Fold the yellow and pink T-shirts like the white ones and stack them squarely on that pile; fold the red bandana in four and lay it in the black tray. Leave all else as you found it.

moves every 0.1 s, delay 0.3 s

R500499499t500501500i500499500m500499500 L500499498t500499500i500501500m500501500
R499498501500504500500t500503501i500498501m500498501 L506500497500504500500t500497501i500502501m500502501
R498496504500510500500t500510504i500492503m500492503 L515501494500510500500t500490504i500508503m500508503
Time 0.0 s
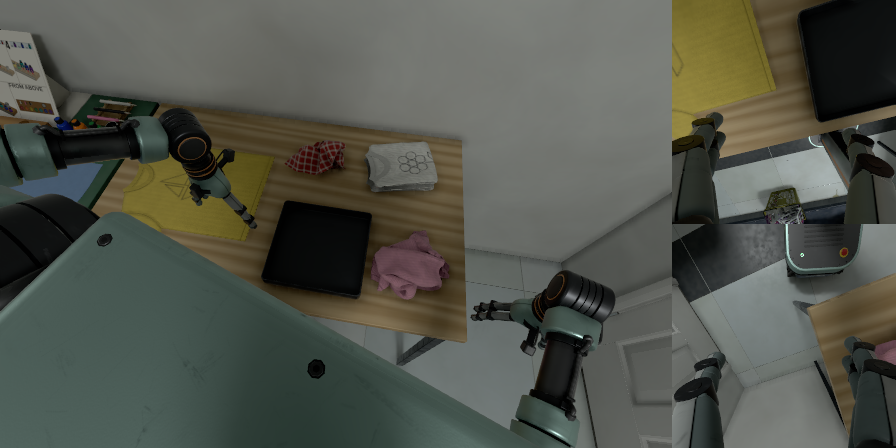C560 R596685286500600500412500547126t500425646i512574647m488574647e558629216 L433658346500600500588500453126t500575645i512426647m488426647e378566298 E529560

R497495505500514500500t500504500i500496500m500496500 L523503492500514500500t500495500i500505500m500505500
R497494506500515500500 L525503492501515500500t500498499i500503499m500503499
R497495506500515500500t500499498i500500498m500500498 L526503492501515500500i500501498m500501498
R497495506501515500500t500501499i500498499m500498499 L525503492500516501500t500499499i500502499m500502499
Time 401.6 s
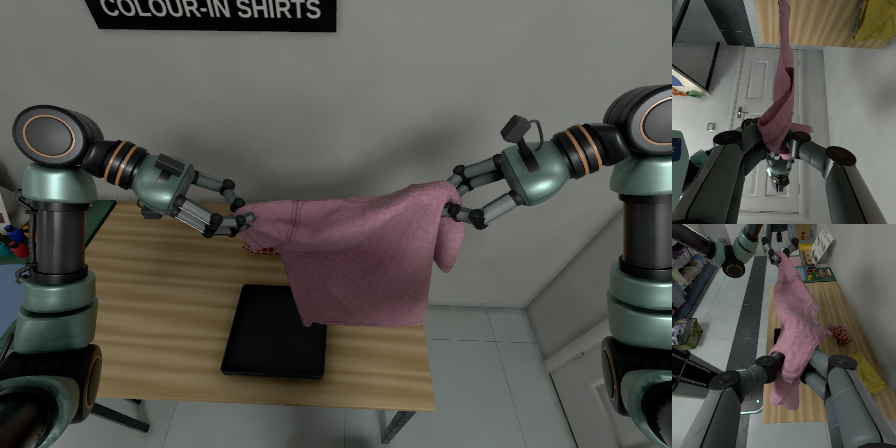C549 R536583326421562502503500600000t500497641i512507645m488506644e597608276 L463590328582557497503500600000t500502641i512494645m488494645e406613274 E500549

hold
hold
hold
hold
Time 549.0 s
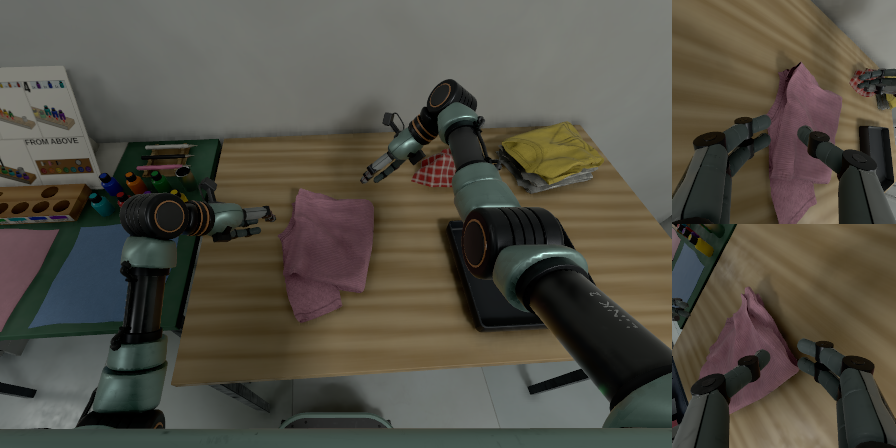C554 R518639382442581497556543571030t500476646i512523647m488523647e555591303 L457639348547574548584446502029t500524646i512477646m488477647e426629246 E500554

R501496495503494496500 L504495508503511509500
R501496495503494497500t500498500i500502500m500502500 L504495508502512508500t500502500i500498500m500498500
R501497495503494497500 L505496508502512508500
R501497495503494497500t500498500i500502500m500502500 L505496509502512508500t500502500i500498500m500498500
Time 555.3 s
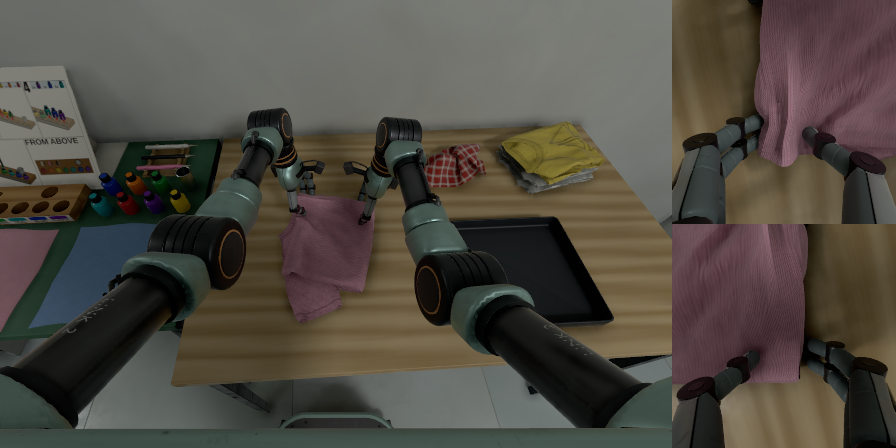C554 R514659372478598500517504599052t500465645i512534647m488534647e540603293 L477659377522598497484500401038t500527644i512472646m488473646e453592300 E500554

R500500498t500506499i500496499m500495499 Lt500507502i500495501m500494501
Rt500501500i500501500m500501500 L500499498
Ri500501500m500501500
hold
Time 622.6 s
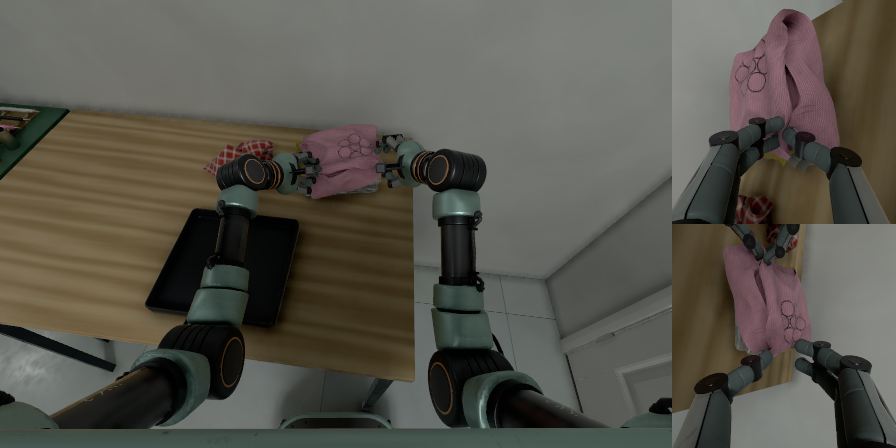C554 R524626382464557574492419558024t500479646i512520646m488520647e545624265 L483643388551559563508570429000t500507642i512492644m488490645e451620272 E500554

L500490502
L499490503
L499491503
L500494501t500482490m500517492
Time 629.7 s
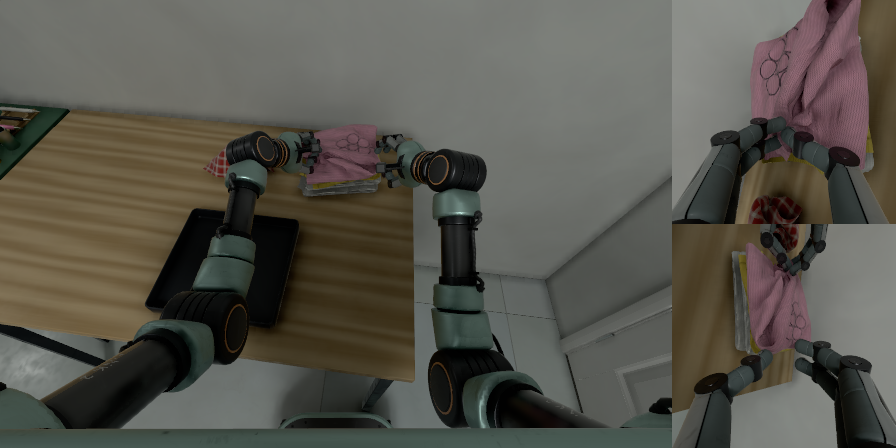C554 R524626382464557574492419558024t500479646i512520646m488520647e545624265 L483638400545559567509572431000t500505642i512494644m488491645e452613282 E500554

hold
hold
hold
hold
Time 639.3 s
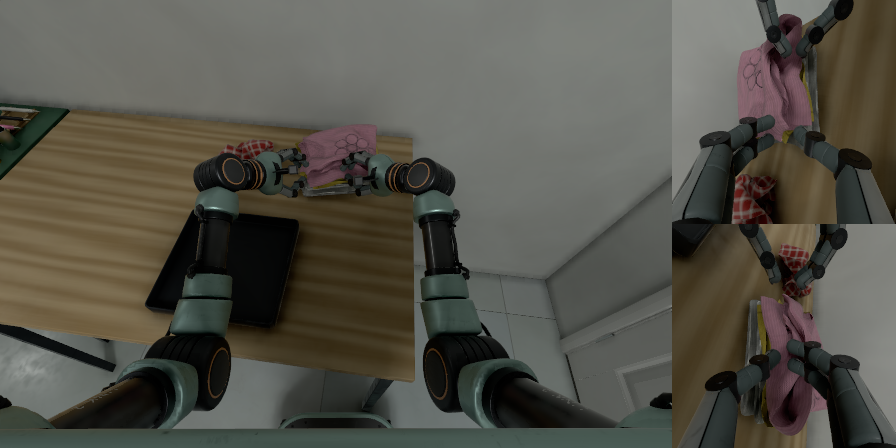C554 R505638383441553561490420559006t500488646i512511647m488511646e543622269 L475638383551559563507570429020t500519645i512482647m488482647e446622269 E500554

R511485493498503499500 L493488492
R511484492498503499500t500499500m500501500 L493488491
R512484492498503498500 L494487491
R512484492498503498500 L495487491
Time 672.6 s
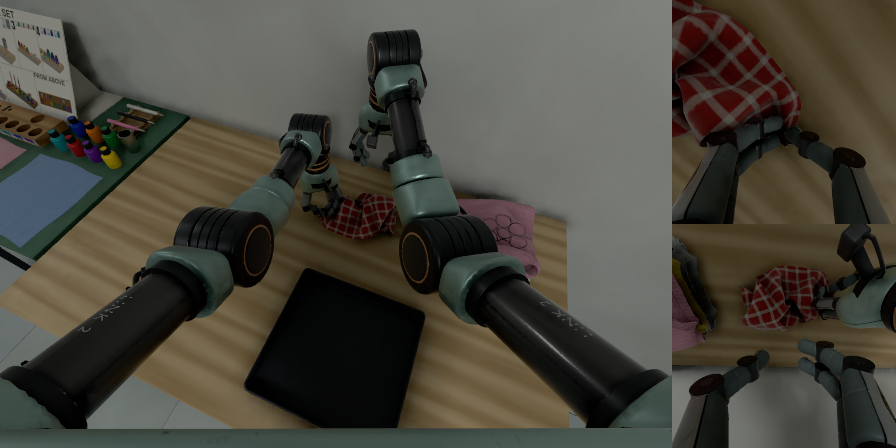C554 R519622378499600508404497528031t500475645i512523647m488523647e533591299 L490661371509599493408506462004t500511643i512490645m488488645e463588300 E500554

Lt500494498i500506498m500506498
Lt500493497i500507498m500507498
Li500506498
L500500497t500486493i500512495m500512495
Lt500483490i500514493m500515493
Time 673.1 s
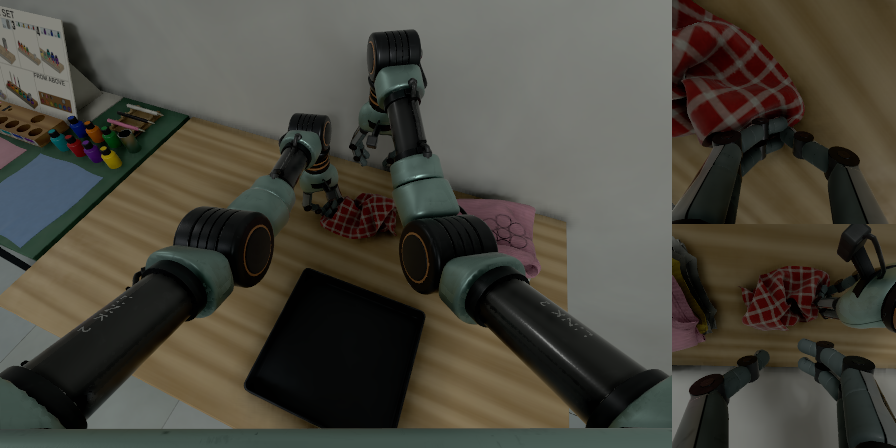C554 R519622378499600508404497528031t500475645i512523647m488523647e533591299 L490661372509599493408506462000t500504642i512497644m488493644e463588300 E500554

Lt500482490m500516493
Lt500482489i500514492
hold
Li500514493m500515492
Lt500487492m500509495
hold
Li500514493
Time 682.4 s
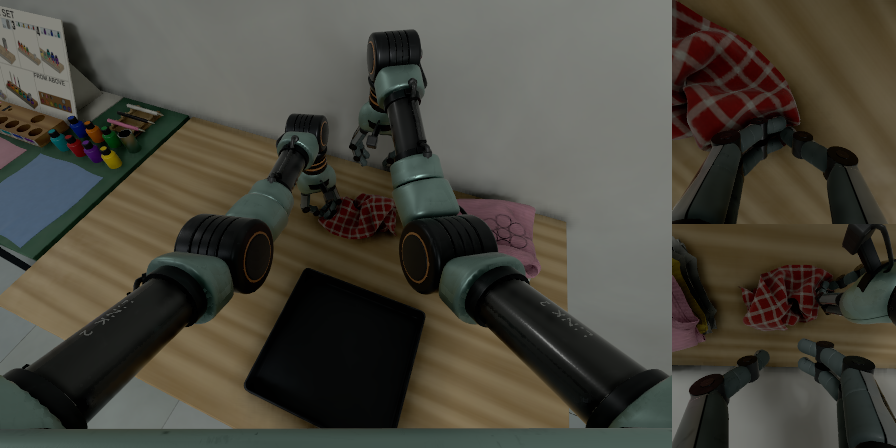C554 R519622378499600508404497528031t500475645i512523647m488523647e533591299 L489660370510599491408506462000t500505642i512494644m488494645e462590298 E500554

L498483498499500499500
L499484497
L498484498499500499500
L499485498
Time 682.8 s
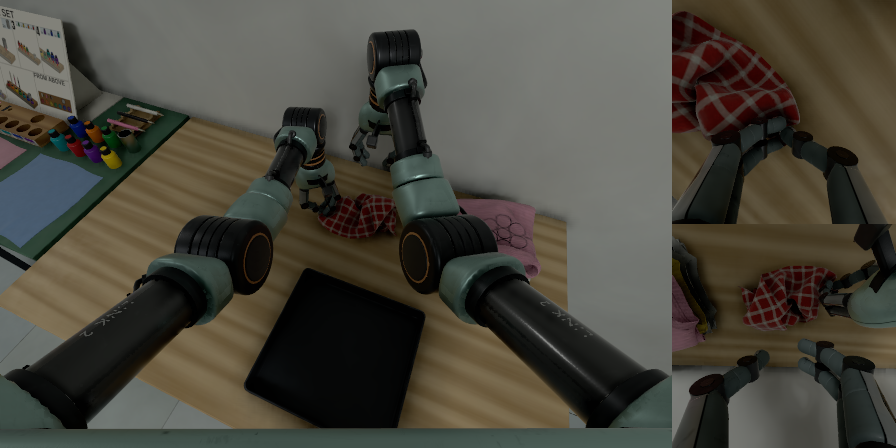C554 R519622378499600508404497528031t500475645i512523647m488523647e533591299 L488656370511599490408506461000t500505642i512494644m488494645e462591298 E500554

L498485499499500499500
L499491498
hold
hold
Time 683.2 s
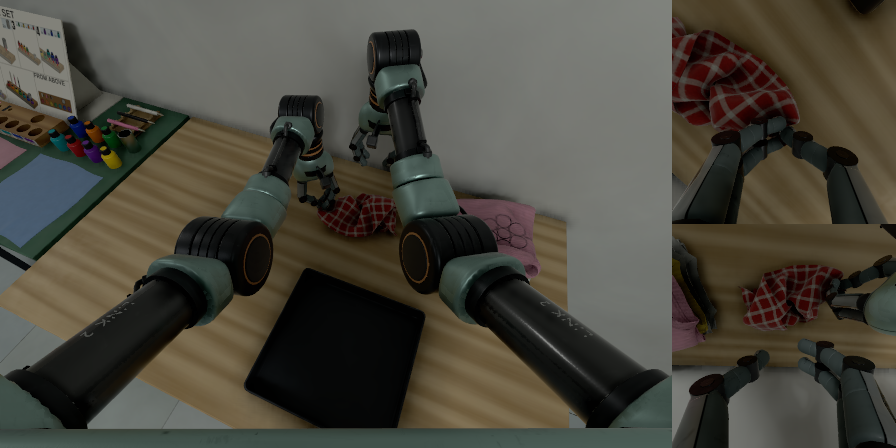C554 R519622378499600508404497528031t500475645i512523647m488523647e533591299 L488650370512599489408507461000t500505642i512494644m488494645e462591298 E500554

L500498498
hold
hold
hold
hold
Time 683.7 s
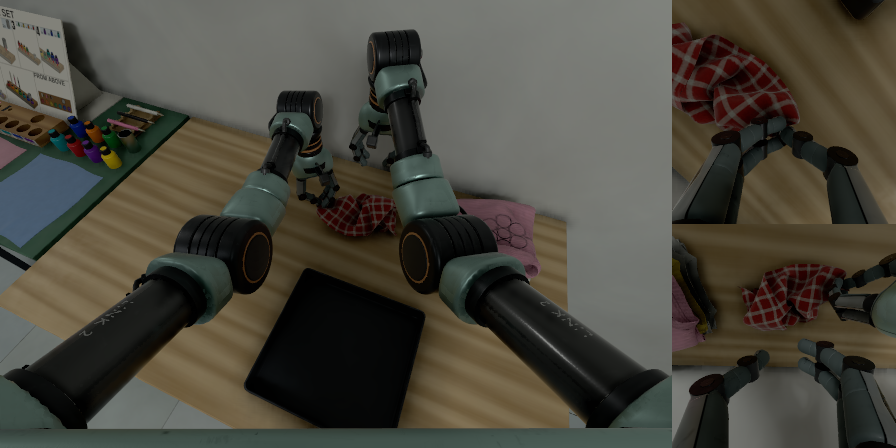C554 R519622378499600508404497528031t500475645i512523647m488523647e533591299 L488649370512599489408507461000t500505642i512494644m488494645e462590298 E500554

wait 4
L496490498502494498500
L493480498503488496500
L491476498504486495500
L491476498504486494500
L490477497504486494500
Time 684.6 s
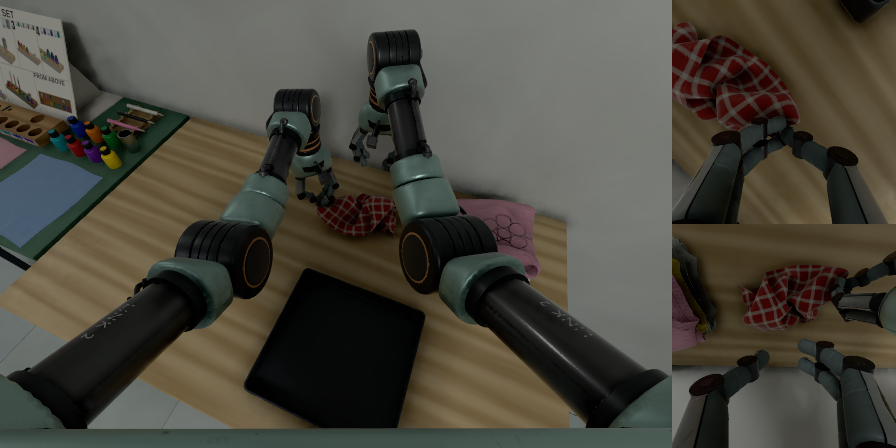C555 R519622378499600508404497528031t500475645i512523647m488523647e533591299 L487647369513599490409508459000t500505642i512494644m488494645e462592297 E500554

L490477497504486494500
L491477497504487495500t500481488
L490478498504488495500
L490478497504488494500
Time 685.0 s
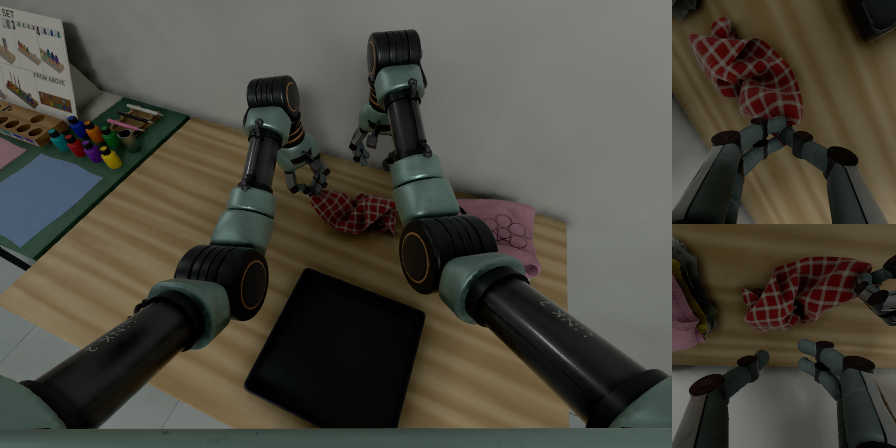C554 R519622378499600508404497528031t500475645i512523647m488523647e533591299 L483637369523597501422519440000t500505643i512494644m488494645e460600293 E500554

L489478497504488494500m500516492
L490478497504489494500
L489478497504490494500
L489478497504490495500
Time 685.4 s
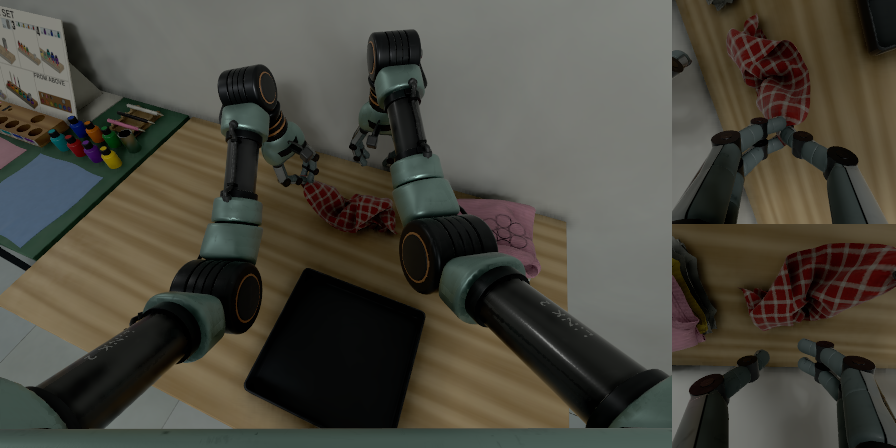C554 R519622378499600508404497528031t500475645i512523647m488523647e533591299 L479627369530595512436529429000t500505642i512494644m488495644e457604290 E500554

L488480497504490495500
L488479496504491495500
L488479496504491494500
L488480496504492494500
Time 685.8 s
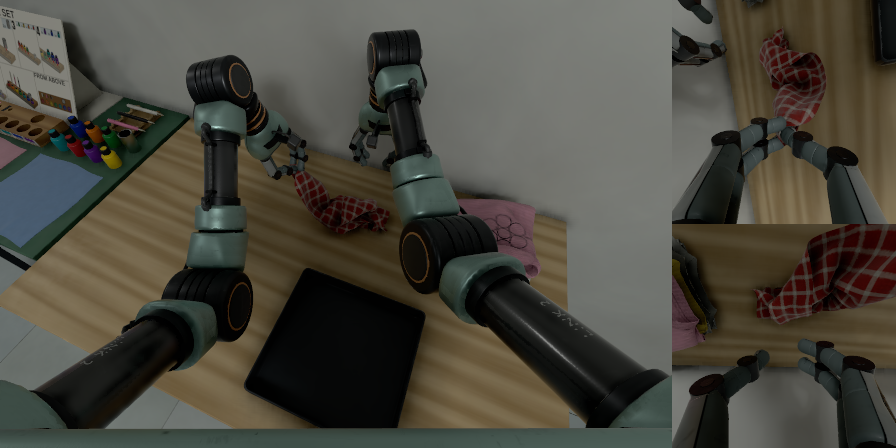C554 R519622378499600508404497528031t500475645i512523647m488523647e533590299 L475619368535591522450538422000t500505643i512494644m488495644e454607288 E500554

L487479496504492495500
L487479496504493495500
L487479495504494495500
L486480495504494495500
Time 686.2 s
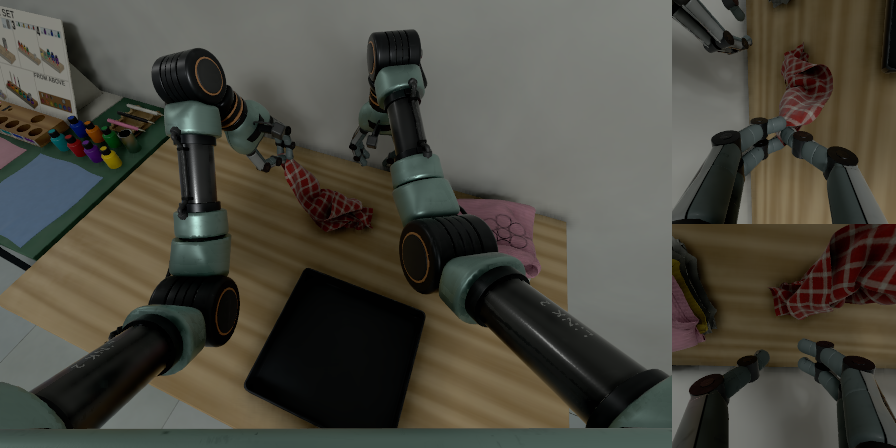C554 R519622378499600508404497528031t500475645i512523647m488523647e533590299 L470611367539587531462546419000t500505643i512494644m488495644e449610287 E500554

L487482495503494496500
L492488497
L497494498501499499500
hold
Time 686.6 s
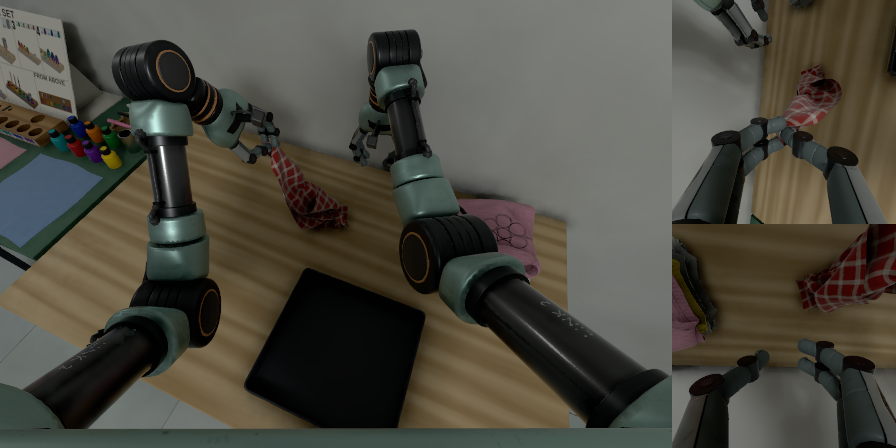C554 R519622378499600508404497528031t500475645i512523647m488523647e533590299 L464602366541581541475553419000t500505643i512494644m488495644e442611286 E500554

L501500499
hold
hold
hold
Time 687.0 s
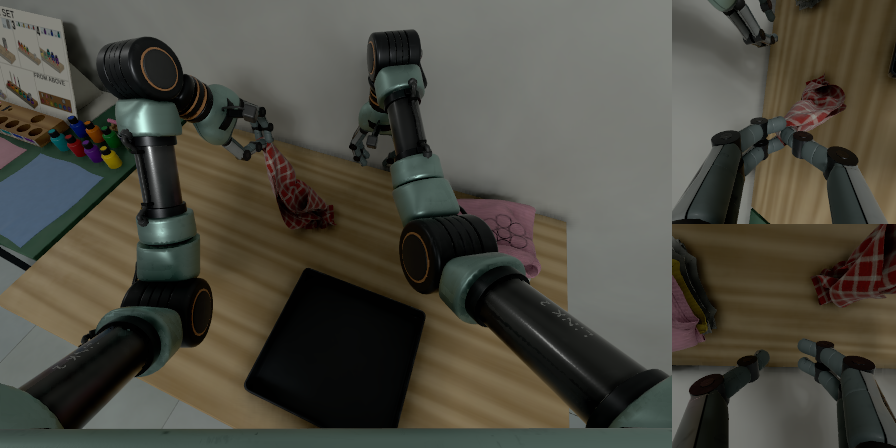C554 R519622378499600508404497528031t500475645i512523647m488523647e533590299 L462600366541580543477555419000t500505643i512494644m488495644e439611286 E500554

hold
hold
hold
hold
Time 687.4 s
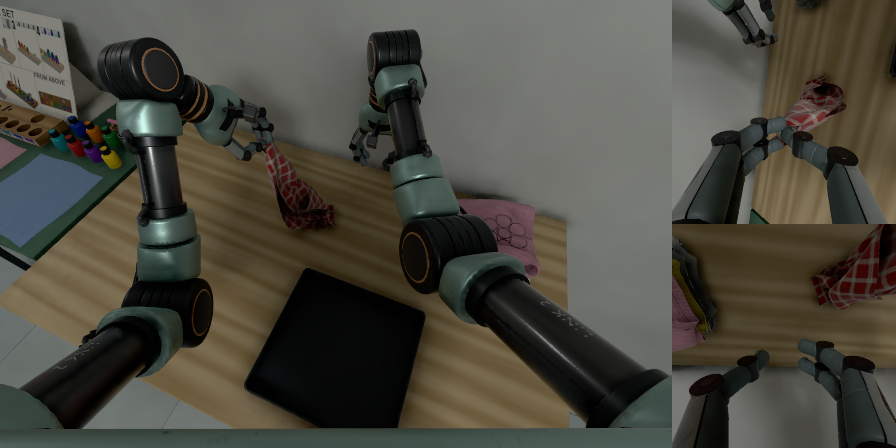C554 R519622378499600508404497528031t500475645i512523647m488523647e533590299 L463600366541580543477555419000t500505643i512494644m488495644e439611286 E500554

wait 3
R501498498500501501500 L501497499
R503496496499505505500 L504492499501499499500
R506494495498509509500 L507485499503499498500
R508493494498511511500 L509482499503500497500
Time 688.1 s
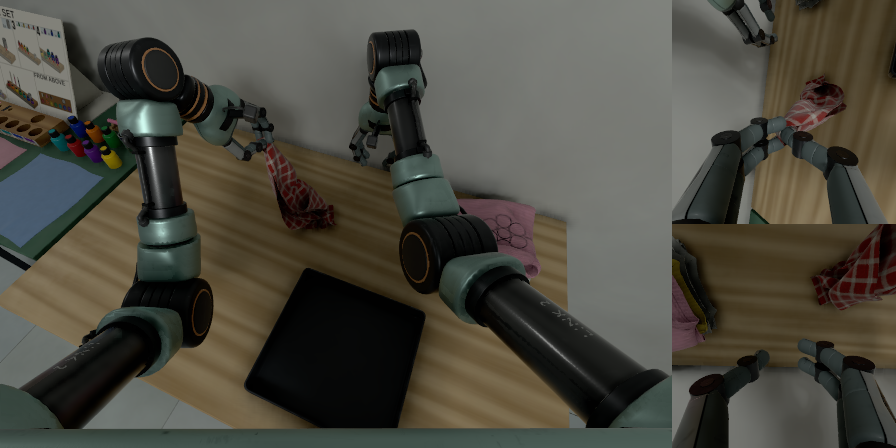C554 R519622378499600508404497528031t500475645i512523647m488523647e533590299 L463600366541580543477555419000t500505643i512494644m488495644e439611286 E500554

R508493493498511512500 L509481499503500497500
R507493492500512513500 L509482498503500497500
R507493492502512514500 L508482498504499497500
R507494492501512515500 L508481499504500497500
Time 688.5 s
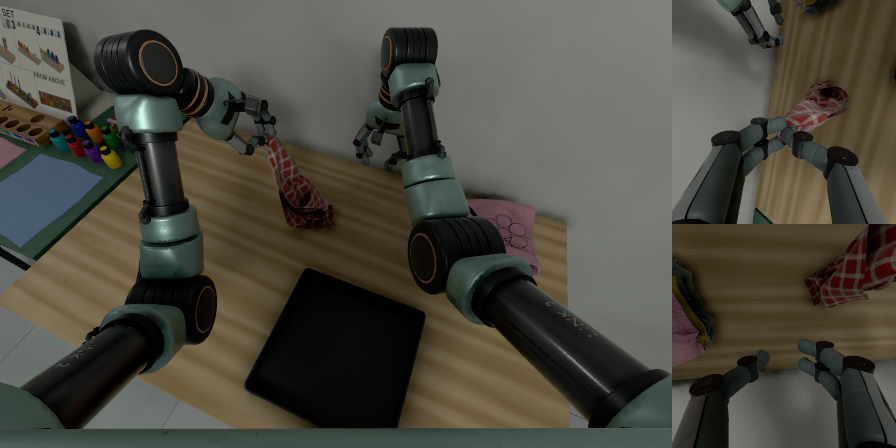C554 R520621377490599507408488538031t500475645i512523647m488523647e537592299 L465595366543578545479557421000t500505643i512494644m488495644e441610287 E500554

R507494493499511515500 L508481499503500497500
R508494493497511515500 L508482499503500497500
R508494493495510514500 L507483499503500497500
R507494493494510512500 L507482500503500497500
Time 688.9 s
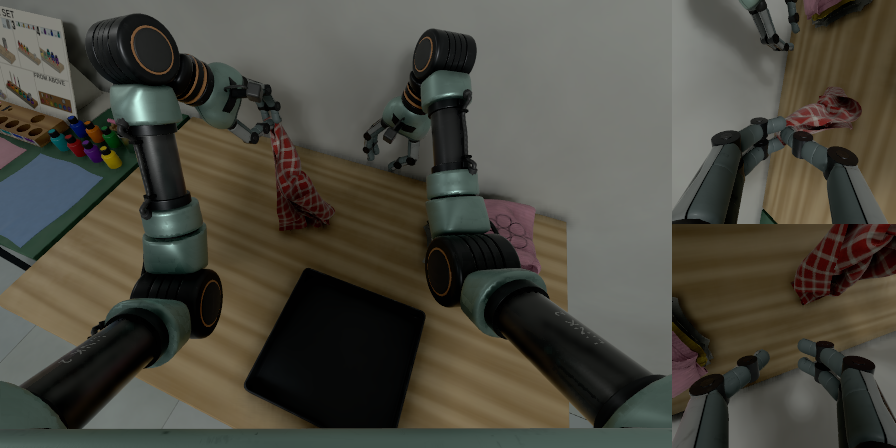C554 R522618374472595511420470552031t500475645i512523647m488523647e544599297 L468588366546574549482562424000t500505643i512494644m488495644e443608289 E500554

R507495493493509511500 L507481499503500497500
R507496493492509510500 L507481499503500497500
R507496493492508509500 L506481499503500497500
R507496493492508509500 L506481500504500497500
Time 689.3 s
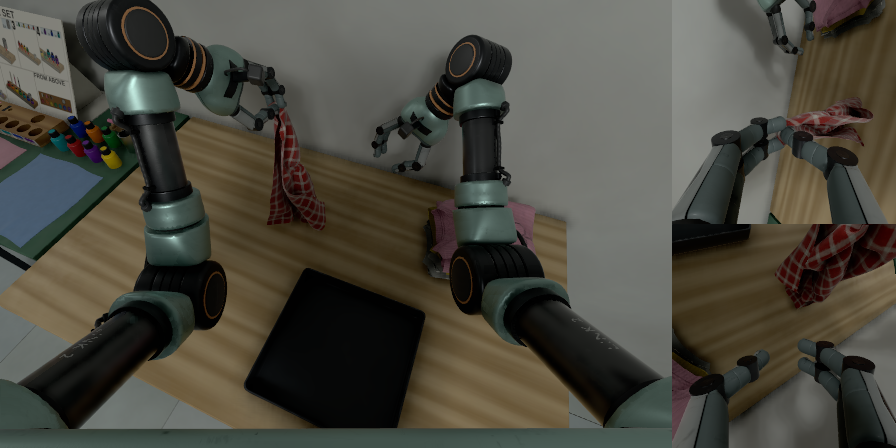C554 R525616372455589511436460566031t500475645i512523647m488523647e553602295 L471581366549570552485566426000t500505643i512494644m488495644e444606291 E500554

R507496493492508508500 L506482500503500497500
R507496493491508508500 L506481499503500496500
R506496493491507508500i500501500m500501500 L506482499503500497500
R506497493492507508500 L506482500503500497500
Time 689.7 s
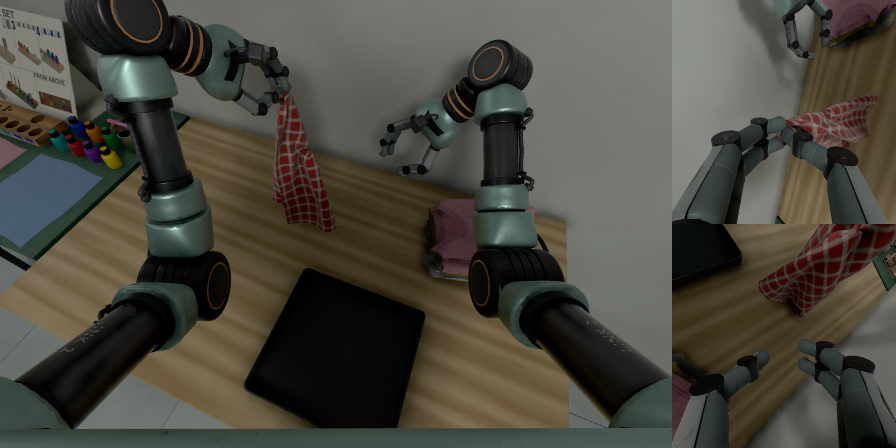C554 R528614369445583507451461577031t500475645i512523647m488523647e560603294 L474573366552565555487569429000t500505643i512494644m488495644e446603293 E500554

R507497492493507509500t500499500m500502500 L506481500503500497500
R508497492493507510500i500501500m500501500 L505481500503500497500
R507496492492507510500t500498500i500502500m500502500 L506481500503500497500
R507497492492507510500 L506482500503500497500
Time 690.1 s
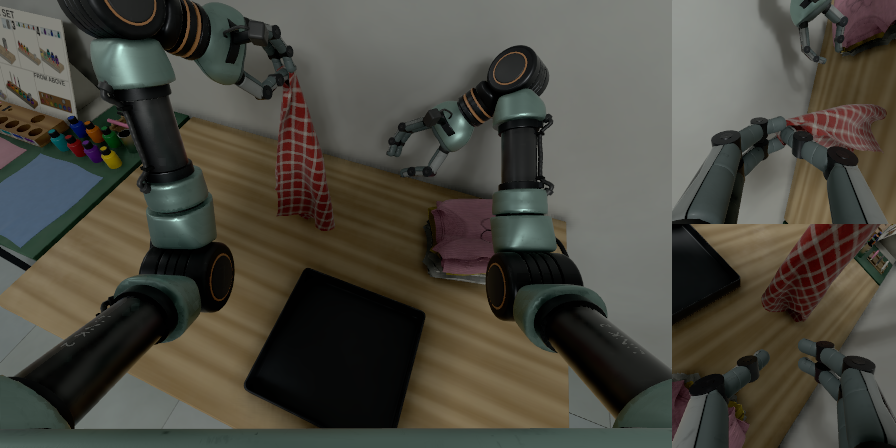C554 R530613366436577503464466587031t500475645i512524647m488523647e566604293 L477566367555561558491573432000t500505643i512494644m488495644e447600295 E500554

R507498492492507509500t500498500i500502500m500502500 L505482500503501497500
R507498492492506510500 L504481500503501497500
R506497492492506510500t500498500i500502500m500502500 L504481500503500497500
R507498492491506509500 L505481500503500496500
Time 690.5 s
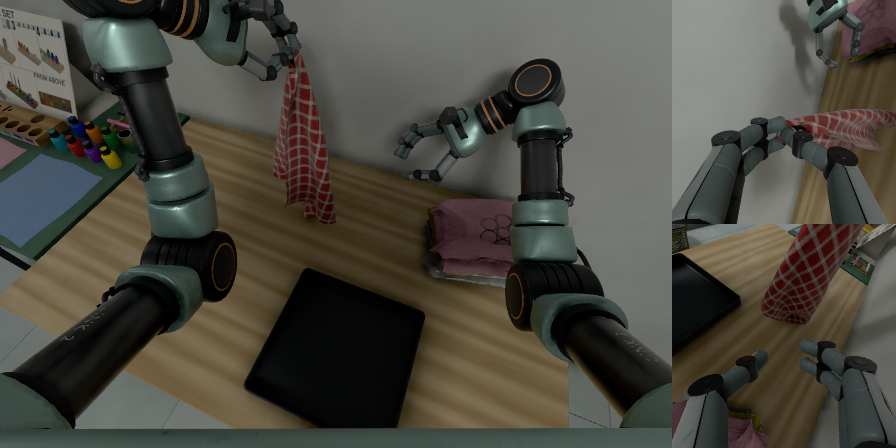C554 R533612364426567503478472593034t500474645i512525647m488525647e573606290 L479558368557556560494576435000t500505643i512494644m488495644e449597298 E500554

R507498492491505509500t500497500i500503500m500503500 L505481500503500496500
R507498492491504509500t500498500 L504482500503501497500
R508498492491504509500t500497500i500503500m500503500 L504480500503501497500
R507499491490504509500 L503480501503501497500
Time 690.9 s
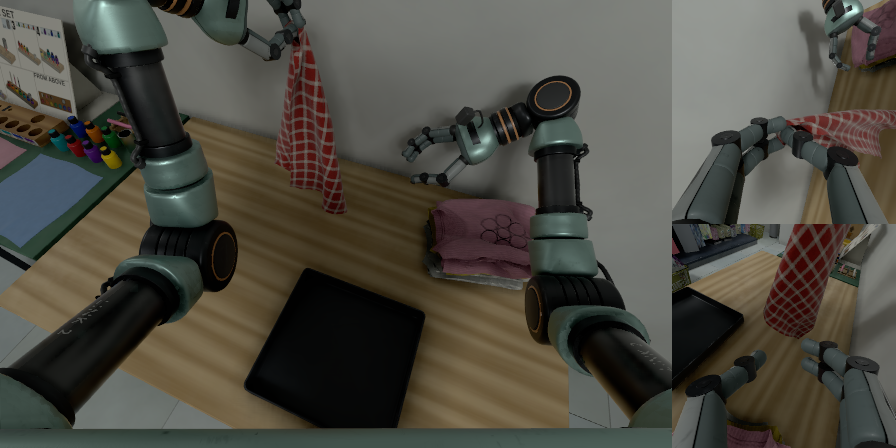C554 R536611361418557502490482598038t500472645i512527647m488527647e579608286 L482550368560551562497579438000t500505643i512494644m488495644e449593300 E500554

R507499492491503508500 L503482500503500497500
R504499494494502505500 L502488499502500498500
hold
L499499499
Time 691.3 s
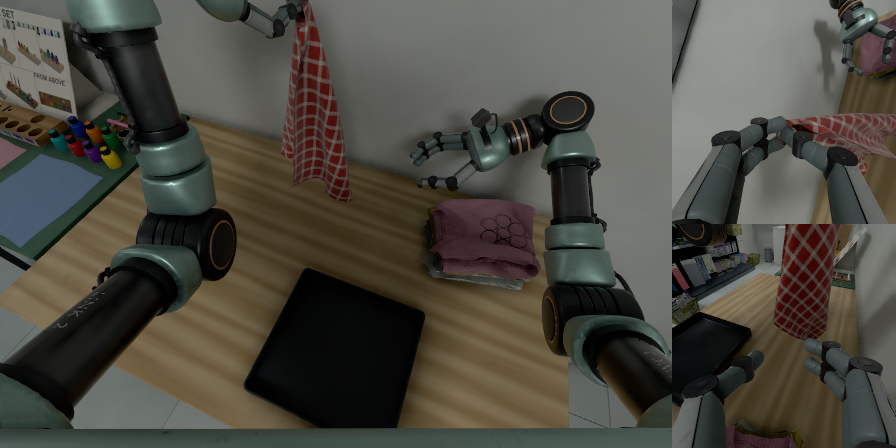C554 R539610358411546500497495600044t500469645i512530647m488530647e584609282 L484543369563546563499581441000t500505643i512494644m488495644e449589302 E500554

hold
hold
hold
R499499499 L499499499
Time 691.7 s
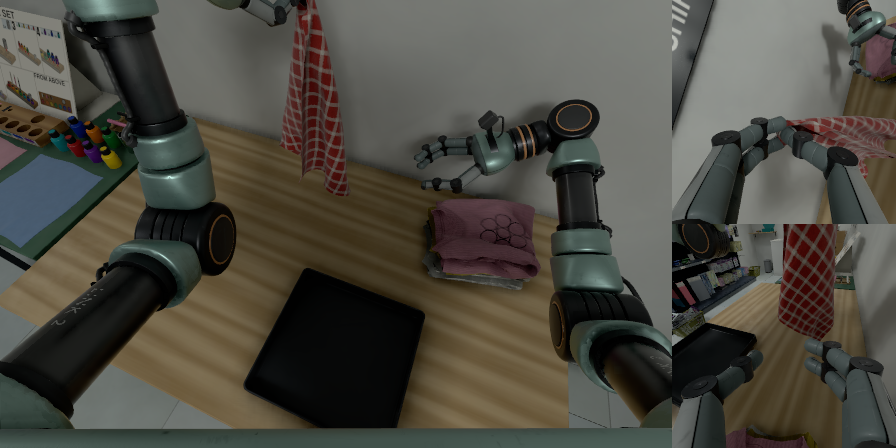C554 R540610357409542499499500600045t500468645i512531647m488531647e586609281 L484540369564544563501582443000t500505643i512494644m488495644e449588303 E500554

R498499499
L499500499
hold
hold
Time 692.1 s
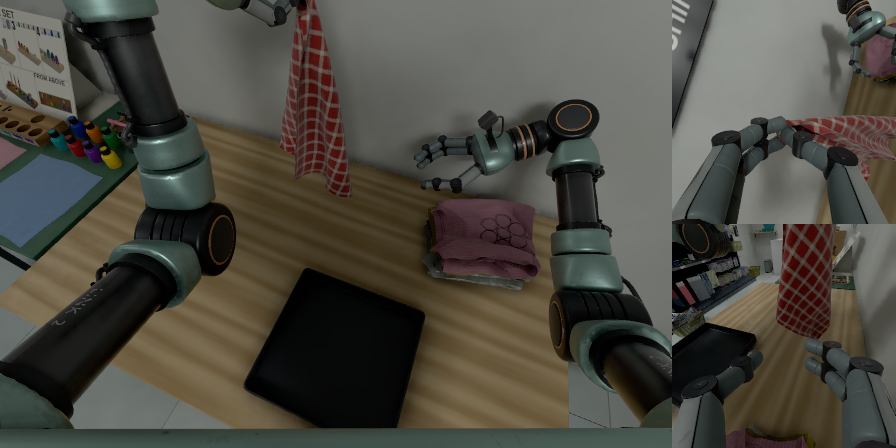C554 R540610357409542499499500600045t500468645i512531647m488531647e586609281 L484540369564544563501582443000t500505643i512494644m488495644e449588303 E500554

hold
hold
hold
hold
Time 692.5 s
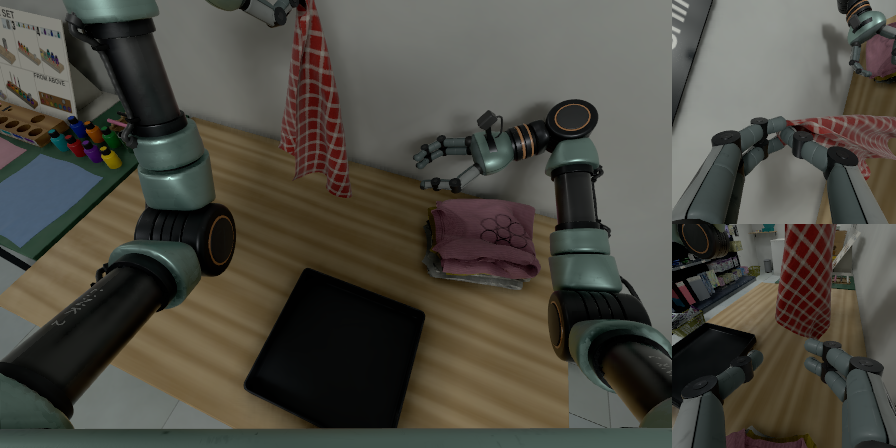C554 R540610357409542499499500600045t500468645i512531647m488531647e585609281 L484540369564544563501582443000t500505643i512494644m488495644e449588303 E500554

hold
hold
hold
hold
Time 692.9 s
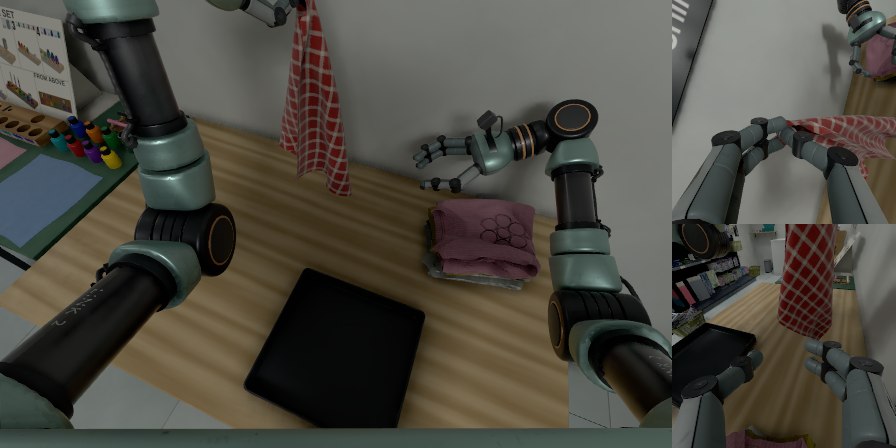C554 R540610357409542499499500600045t500468645i512531647m488531647e585609281 L484540369564544563501582443000t500505643i512494644m488495644e449588303 E500554

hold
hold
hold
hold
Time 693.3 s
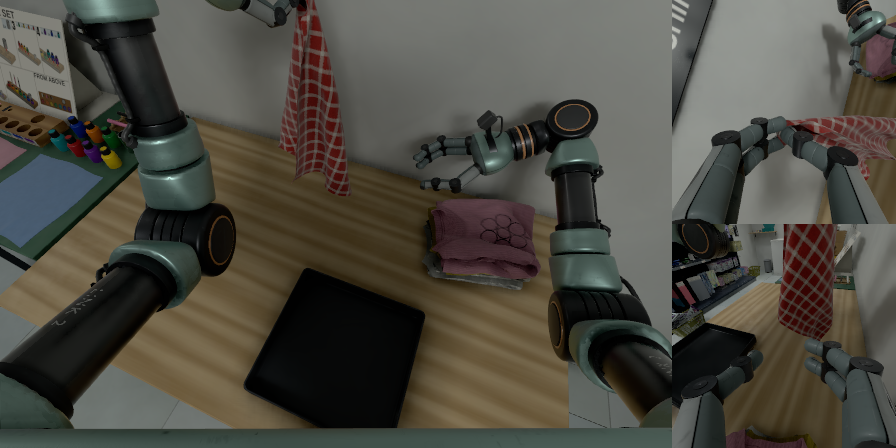C554 R540610357409542499499500600045t500468645i512531647m488531647e585609281 L484540369564544563501582443000t500505643i512494644m488495644e449588303 E500554

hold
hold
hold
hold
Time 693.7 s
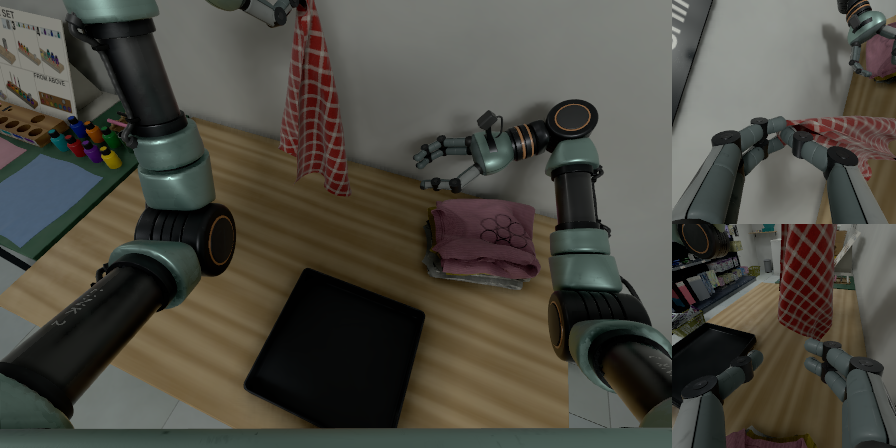C554 R540610357409542499499500600045t500468645i512531647m488531647e585609281 L484540369564544563501582443000t500505643i512494644m488495644e449588303 E500554

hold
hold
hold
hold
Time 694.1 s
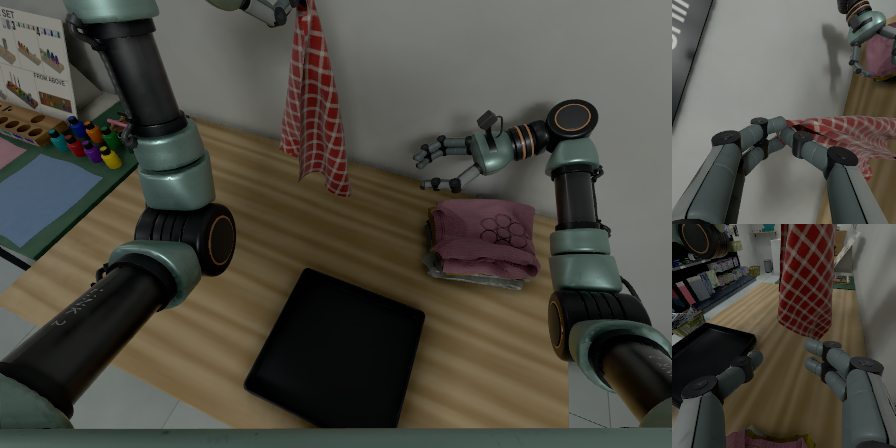C554 R540610357409542499499500600045t500468645i512531647m488531647e585609281 L484540369564544563501582443000t500505643i512494644m488495644e449588303 E500554

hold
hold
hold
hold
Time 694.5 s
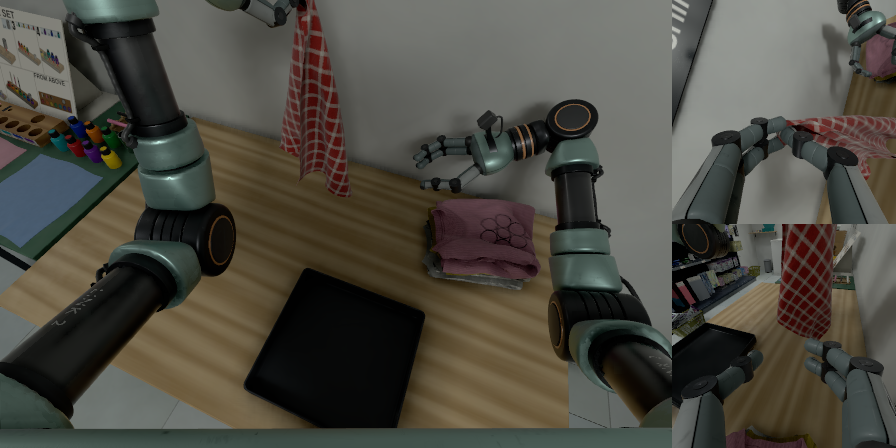C554 R540610357409542499499500600045t500468645i512531647m488531647e585609281 L484540369564544563501582443000t500505643i512494644m488495644e449588303 E500554

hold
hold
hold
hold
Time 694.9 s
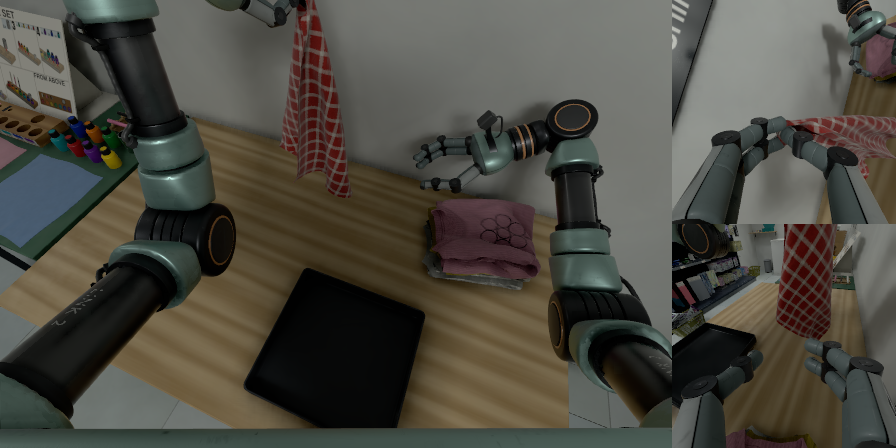C554 R540610357409542499499500600045t500468645i512531647m488531647e585609281 L484540369564544563501582443000t500505643i512494644m488495644e449588303 E500554

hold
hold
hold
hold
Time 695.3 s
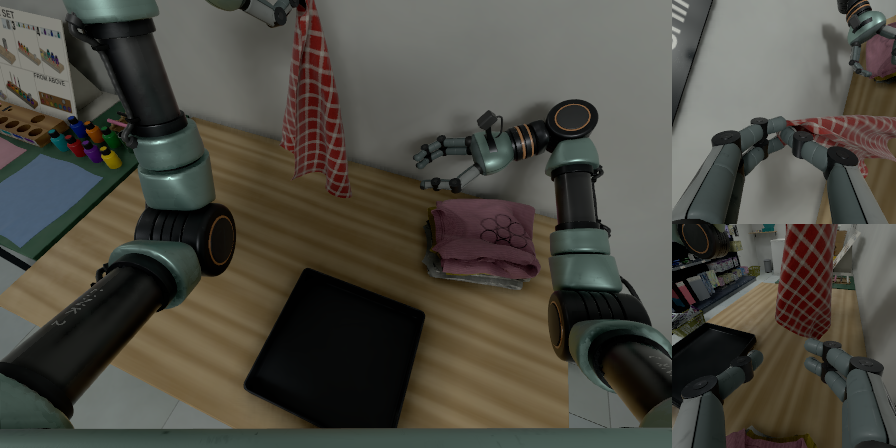C554 R540610357409542499499500600045t500468645i512531647m488531647e585609281 L484540369564544563501582443000t500505643i512494644m488495644e449588303 E500554

R499499497500502500500 L500498500496497497500
R498499496501505500500 L501498501492494493500
R498499495501506501500 L502498501490493491500
R498499495500506501500t500501500 L503498501490493492500
R498499496500505500500 L502498501490492492500
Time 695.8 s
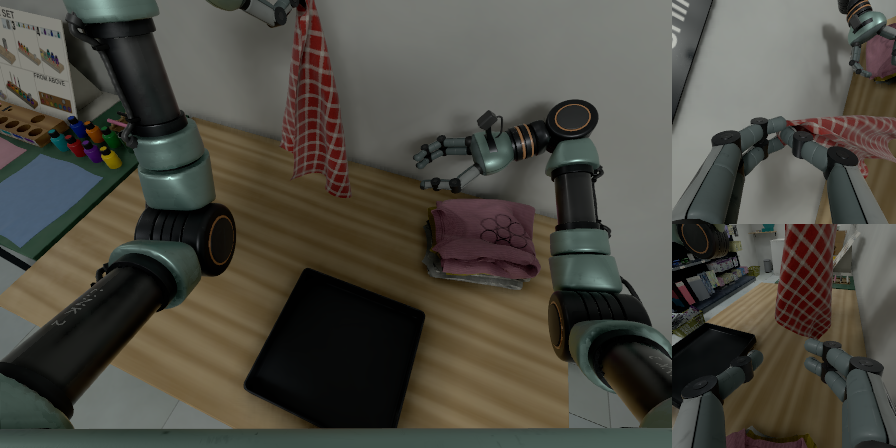C554 R540610357409542500500500600045t500468645i512531647m488531647e586610281 L484540370563544563503581441000t500505643i512494644m488495644e450588303 E500554

R498499496501505500500 L502499501490492492500
R498500496501505501500 L502499501490492491500
R497499495501506501500i500499500m500499500 L502499501490493491500
R497499495500506501500 L502498501490492491500
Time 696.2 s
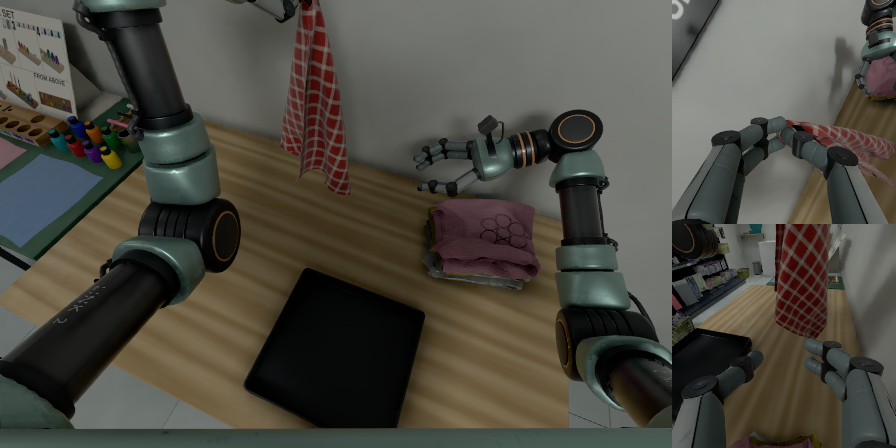C554 R539610356409542507508500600045t500469645i512531647m488531647e588612276 L485540371562546563517572432000t500505643i512494644m488495644e451586303 E500554

R498499495500505501500 L502498501490492492500
R498499496501505501500 L502499501490492492500
R497500496501505501500 L501499502490492492500
R497499496501505501500 L501499502490492492500
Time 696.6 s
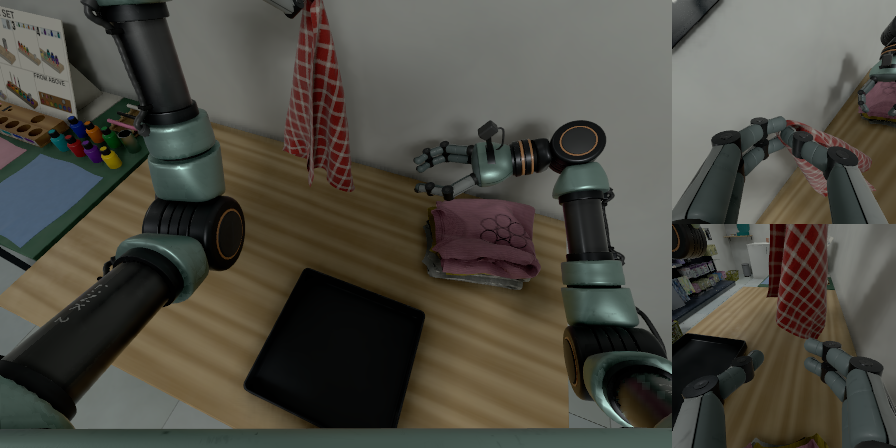C554 R539611354410541516517499599044t500469645i512530647m488530647e590615270 L487540372561547564535556425000t500505643i512494644m488495644e453585304 E500554

R497499495501505501500 L502498501490492492500
R498499495501505501500 L502498501491492492500
R498499496501505502500 L502498501491492491500
R498499496501505502500 L502498501491492492500
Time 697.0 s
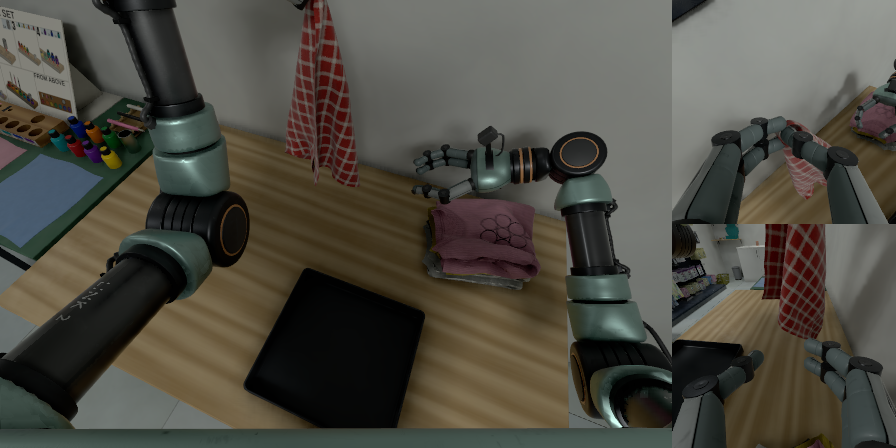C554 R538611353411539523524498597044t500469645i512530647m488530647e592616265 L487540373559550563550539423000t500505643i512494644m488495644e455583304 E500554

R497499496501505502500 L502499501490492492500
R497500496501504501500 L502499501490492492500
R498500496501504501500t500501500i500499500m500499500 L501499501491492492500
R498500496501504502500 L501498501491491492500
